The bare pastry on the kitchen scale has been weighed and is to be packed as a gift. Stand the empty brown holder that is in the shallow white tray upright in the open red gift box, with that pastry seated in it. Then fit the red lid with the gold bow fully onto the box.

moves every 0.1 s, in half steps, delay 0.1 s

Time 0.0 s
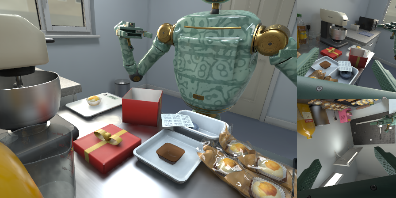C522 R491507446541507409591504541110e484569522 L592514362401507515515504599110e672560399

hold
R496504498504500502500 L492504500502498496500
R490512493508498506495 L480510495505494490496
R483522491515496511500 L466516492505490484500
R475532486521494515495 L453522489507486478497
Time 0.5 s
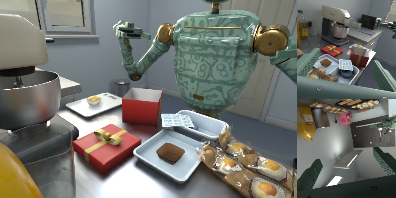C522 R490509445542512410590505542105e483567523 L589516361401512512512502599106e672559399

R469538482525492518500 L443526487512484475500
R467540480527492520496 L441530484514482471497
R465540482527494522500 L439530484512480469500
R463540482527494522496 L437530484512482471497
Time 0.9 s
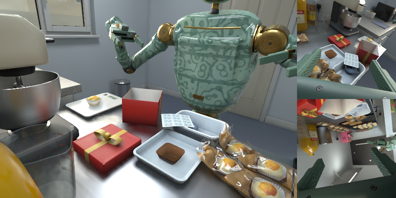C522 R483517440544535417587509549096e473557528 L576522358405531502500492600100e675551391

R465540484527494520500 L439530486512482473500
R467538484527494520500 L443528487512482473500e488412433
R467536486525494520496 L449526489512482473497e472424434
R469532488523494517500 L455524485509484477500e449464443
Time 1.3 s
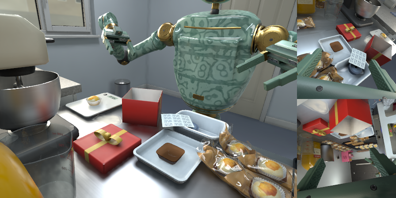C522 R475526437541557429582511556088e464543530 L563529356415552494484485598094e674533377

R473528488521494515495 L457522485509484479497e431500450
R471530486523494517500 L453524487512484475500e413512449
R465536486525494520496 L447526489512482473497
R463538486527494520500 L441528488512482471500
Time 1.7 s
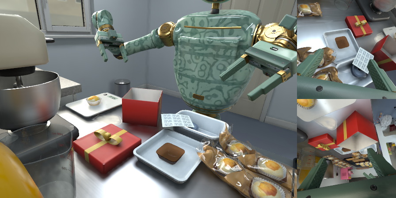C522 R468534433535574443578511562079e459534526 L553535353427568490470481593088e660530365

R463538484527494520496 L441528488512482471497
R465534486527492522500 L443528489512482471500
R467532488527492522496 L444528491512482471497
R469530490527494522500 L446528491512482471500
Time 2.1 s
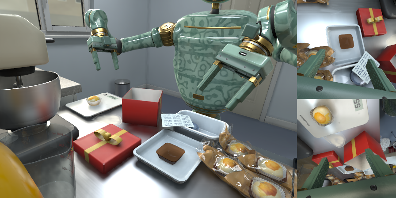C522 R460542430526589461573509568071e455527517 L539542350446583488453482586082e636529356

R471530490529492522500 L450528491512482469497
R465536488529492522500 L454528493512482469500
R459544484527494520500 L458530493512482471500e422462499
R461546486525494520500 L460542496514482471500e426462504
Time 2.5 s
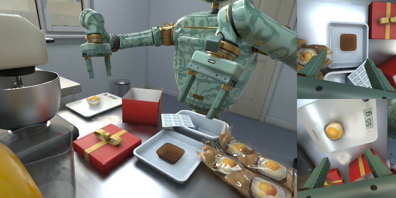C522 R452550427513598483567504574071e452521506 L528549348469595491438488577079e616522354

R471538490523494517500 L460552494512482471500e421472513
R480526493517494515500 L466556494512482475500e425488520
R488516497511496511500 L478552499509484477500
R496510500 L488542501507490482500
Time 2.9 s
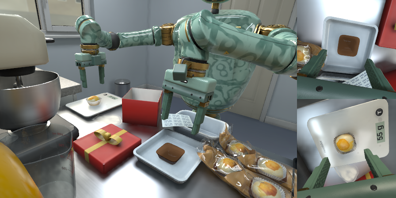C522 R446558425501600499564500577071e453518497 L521560347492600497426496567079e598516356

R498502500 L494528502505494488500
L498514502502496494500
L500504500
hold
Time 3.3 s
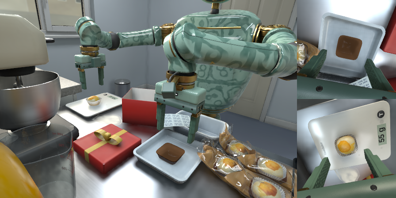C522 R445559425500600500564500577071e453518496 L519565347500600500423500564079e591516359

L502500500500500500500
hold
L500498502
L500498502
R502498500
hold
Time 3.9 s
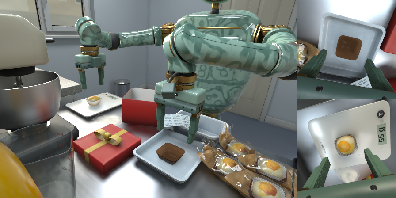C522 R445559425500600500564500577071e453518496 L519566347500600500423500564079e590516359

hold
R500512504500494500497 L498520502500500500497
R498528506502488500496 L494542504500500500496
R496538506502488500500 L492552504500500500497
R498540504500490500497 L496550502
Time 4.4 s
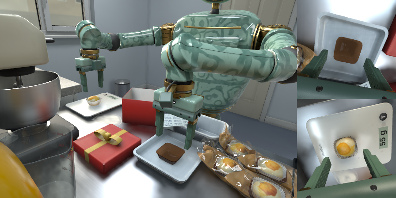C522 R445563425500600501559499581067e453519496 L518572347500600500423500564073e590519360

R500540502 L498542500
R500538502500498502497 L500532502
R500534502 L500518502
R500524502
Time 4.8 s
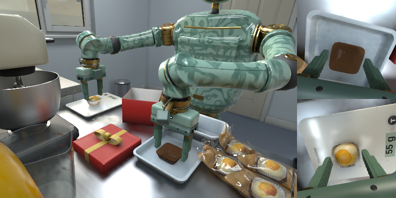C522 R445572426500600501556500583061e454523497 L518580347500600500423500564073e589524362

R502512500
R502502500
hold
hold
hold
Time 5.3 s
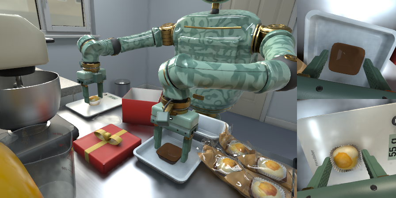C522 R445574426500600501556500583061e454525497 L518581347500600500423500564073e589525362

hold
R500498500 L502498500
hold
R500498502
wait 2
R500498500500500500497 L502498502500500500497
R500498500500500500496 L502498502500500500496
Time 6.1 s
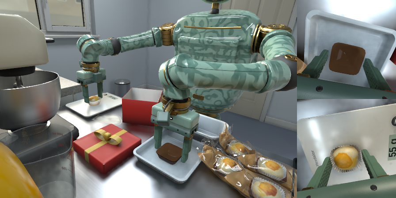C522 R444574426500600501556500583061e454525497 L518581347500600500423500564073e589525362

R502500500500500500497
L500498500500500500497
R502498500500500500497
R500498502 L500498500500502500497
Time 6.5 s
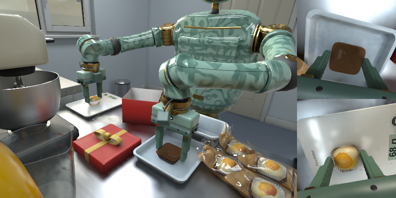C522 R444574426500600501556500583055e454525497 L518580347500600500423500564066e589525362

R500498502500500500497
L502498502500500500497
hold
hold
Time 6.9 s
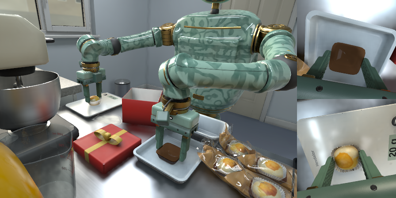C522 R444574426500600501556500583050e454525497 L518580347500600500423500564063e589524362

L500500500500500500496
L500500500500500500509
hold
hold
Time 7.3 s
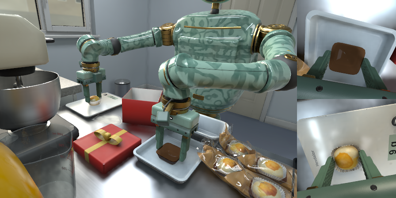C522 R444574426500600501556500583050e454525497 L518580347500600500423500564063e589524362

hold
hold
R502478500500494500500 L500478504
R502456500500488500500 L499454510
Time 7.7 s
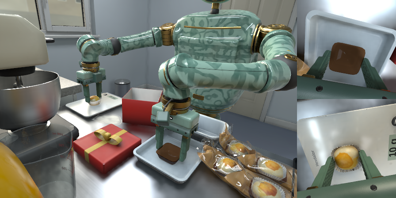C522 R444574426500600501556500583050e454525497 L518580347500600500423500564063e589524362

R502434502498482500500 L499430514
R502418502498480500500 L497414518
R500418502500480500500 L492408530
R500428500500482498500 L487412545500498500500
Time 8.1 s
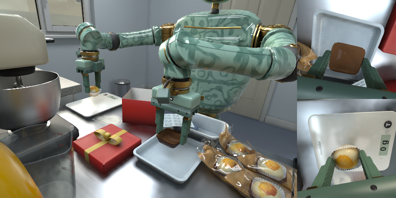C522 R445561426499600500546501589050e452517497 L517567350500600500423500564063e589517360

R500446500500486498500 L480432567500488500500
R502464500500490500500 L475454585502478500500
R500480500 L472474595502472500500e467488518
L470486596502472500500e463494522
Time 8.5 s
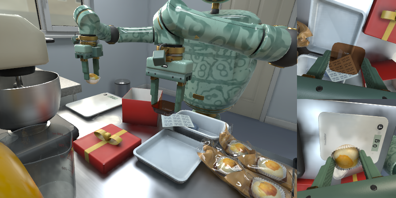C522 R445549426500600500536500593050e452509496 L513552363500600500418500557063e584509362

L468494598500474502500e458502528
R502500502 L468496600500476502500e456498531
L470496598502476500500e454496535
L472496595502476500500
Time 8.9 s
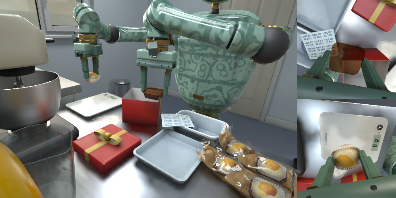C522 R444548426500600500535500594050e452509496 L506550385500600499408500539063e575507368

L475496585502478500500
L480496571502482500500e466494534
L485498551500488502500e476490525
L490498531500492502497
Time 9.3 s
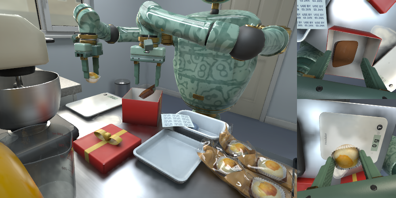C522 R444548426500600500535500594050e452509496 L500549403500600500403500523062e566507376

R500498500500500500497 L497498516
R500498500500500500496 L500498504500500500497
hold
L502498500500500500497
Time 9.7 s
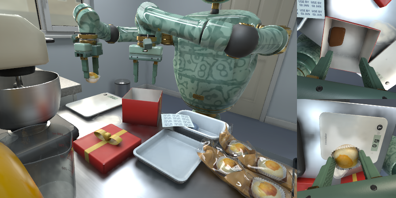C522 R444548426500600500535500594048e452509496 L499549407500600500402500520056e564506378

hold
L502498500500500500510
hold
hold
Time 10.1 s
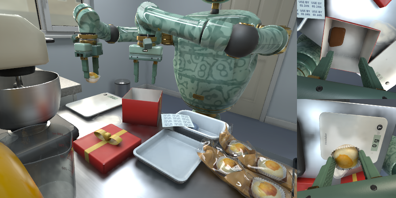C522 R444548426500600500535500594048e452509496 L499549407500600500402500520062e564506378

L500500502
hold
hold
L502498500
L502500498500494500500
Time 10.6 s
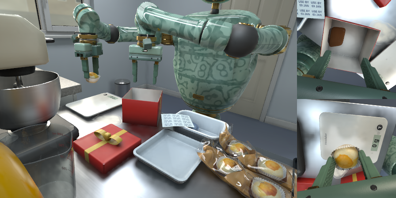C522 R444548426500600500535500594048e452509496 L499549408500600500402500520063e564506378

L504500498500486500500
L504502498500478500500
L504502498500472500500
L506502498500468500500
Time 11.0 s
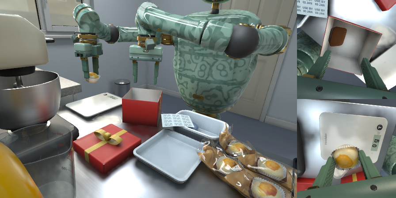C522 R444548426500600500535500594048e452509496 L499549407500600500401500510063e564507378

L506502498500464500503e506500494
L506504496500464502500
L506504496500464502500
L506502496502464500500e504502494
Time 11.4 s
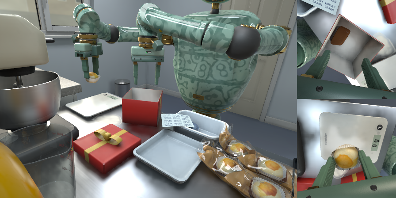C522 R444548426500600500535500594048e452509496 L500550406500600499401499484066e565508377

L506502496502464500500
L506502496500464500500e506500494
L506502498500466500500
L506502498500466500500
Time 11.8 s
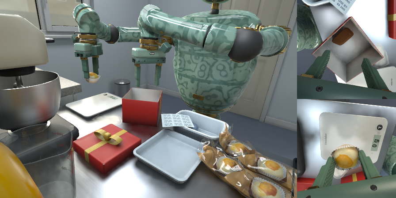C522 R444548426500600500535500594048e452509496 L502551405500600500410500457066e567509375

L506504496500464500503
L506504496500464500500e506504494
L508502498502466500500
L508502498502466500500e506500494
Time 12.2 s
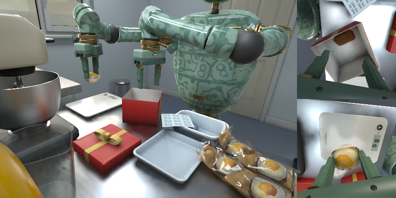C522 R444548426500600500535500594048e452509496 L503552405500600499425499434069e567510375

L506504496500464500500e506498494
L506502496500464500500
L506504498500464500500
L504504498500464500500
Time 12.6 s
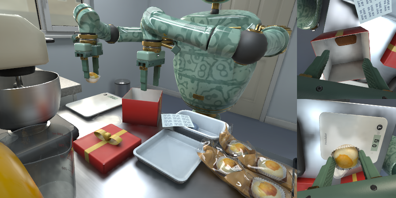C522 R444548426500600500535500594048e452509496 L504552404500600500445500416069e569510374

L504502498500464500500
L504502496500466502500
L504510498502468502500
L504540498502480500500
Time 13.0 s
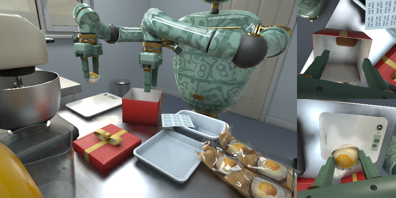C522 R444548426500600500535500594048e452509496 L505553403500600500470499405069e569513373

L504568498
L502574498
L502568500
L502552500
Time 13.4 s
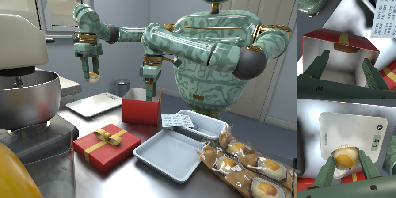C522 R444548426500600500535500594048e452509496 L505566403500600500478500402069e571522373

L502540500
L500532500
L500526500
L500514502
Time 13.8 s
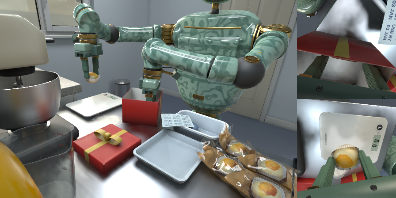C522 R444548426500600500535500594048e452509496 L506576403500600500478500402069e572528374

hold
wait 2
L502500500500500500497
hold
hold
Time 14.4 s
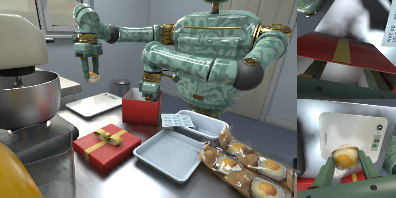C522 R444548426500600500535500594048e452509496 L506578403500600500478500402069e572529375

hold
L500498500500500500496
L500498500500500500497
hold
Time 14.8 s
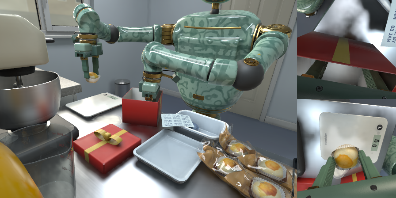C522 R444548426500600500535500594048e452509496 L506578403500600500478500402063e572529375

L502498502498500500497
hold
L500498500500500500500
L500500500
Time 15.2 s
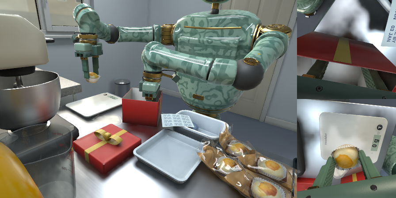C522 R444548426500600500535500594048e452509496 L506578403500600500478500402063e572529375

hold
hold
hold
L490494507502500504500
L475490515503500510500
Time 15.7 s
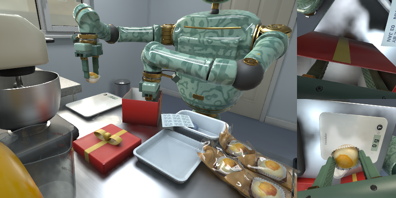C522 R444548426500600500535500594048e452509496 L505578403500600500478500402063e572529375

L467492518505498520500
L463496518504498526500
L463496516504500526500
L469498514505500522500
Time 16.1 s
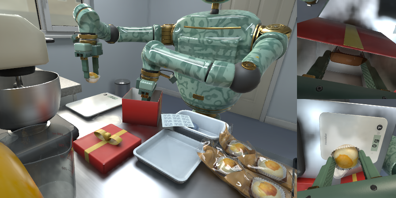C522 R444548426500600500535500594048e452509496 L499577406487599503479500402063e572533376

L481504509503500516500
L490506505502500508500
L496504502
L500502502500500502500
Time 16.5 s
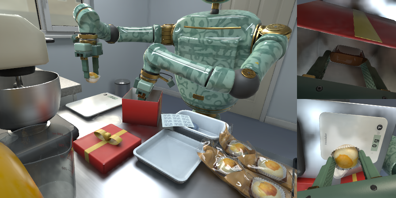C522 R444548426500600500535500594048e452509496 L494577408475597506479500402063e573537378

hold
hold
L502498500500500500513
hold
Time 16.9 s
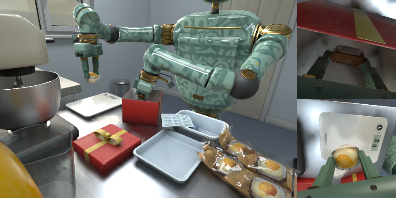C522 R444548426500600500535500594048e452509496 L494578409474597505479500402063e573538378

hold
hold
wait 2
L500476502
L500450502
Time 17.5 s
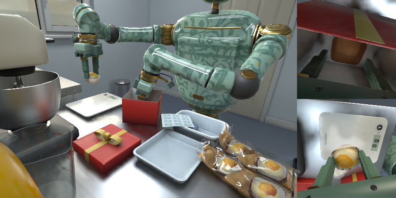C522 R444548426500600500535500594048e452509496 L494578408475597506479500402076e573538378

L502426500
L502410500
L502398496
L504400492500502500503
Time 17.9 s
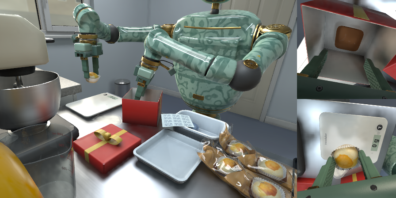C522 R444548426500600500535500594048e452509496 L494563408474597505479500402076e571529376

L507426482494512498500
L510458475488522493500
L510478471485526491500
L512486469482530493504
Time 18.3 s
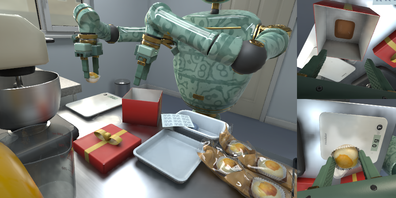C522 R444548426500600500535500594048e452509496 L495547404477597503471496405079e570516373

L512492467480532493500
L512494465480532493500
L512496463483530491500
L512496461483530491505
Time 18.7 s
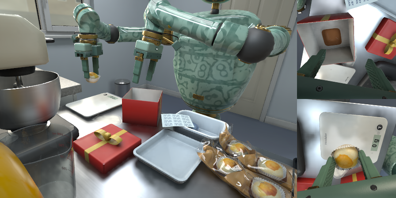C522 R444548426500600500535500594048e452509496 L497545397482598495448486416083e571508371

L512496461480532493500
L512496461480532493500
L512496461482530493500
L512498463483530491505
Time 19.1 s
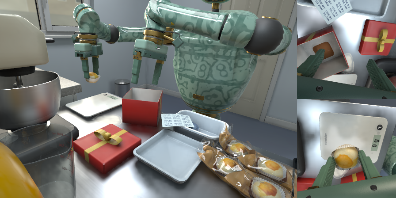C522 R444548426500600500535500594048e452509496 L500544388486598485429479433088e574502369

L512496463483530491500
R504498500 L510494461480532493500
R520498495500498500500 L510496461480532493500
R541496488500496500500 L512496461482530493504
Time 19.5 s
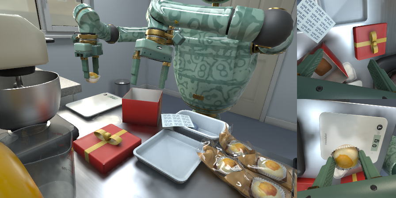C522 R445548426500600500535500594048e452509496 L502544379487596475414477455093e577498367

R561496480500494500500 L512496463482530493500e517494489
R578496475500494500500 L510496461482530493503
R588496471500494500500 L510496461480530493500
R594496470500492500500 L510494463480532493500
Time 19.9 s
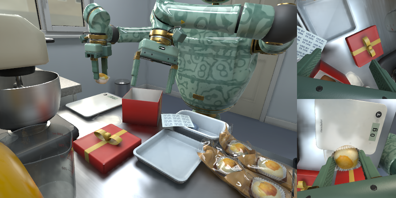C522 R457548422500600500532500595048e453509492 L504544370485593466405477480100e581496365

R596496470500492500500 L510494463483532491500
R594496470500492500500 L510494461483530491504
R594496470500492498500 L508496462480530493500
R592496469500492498500 L508496462480530493503
